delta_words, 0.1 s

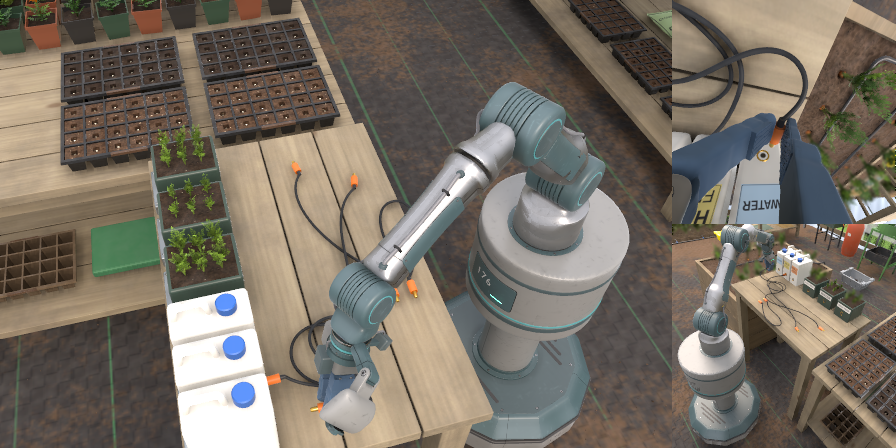R -7 1037 483, -19 94 -27, 26 -21 -94, 12. Base. Camera 1973, 0 76 65, 100 0 0

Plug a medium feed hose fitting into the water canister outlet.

R left 17 down 25 near 3 ccw 1 close 12 B500500500
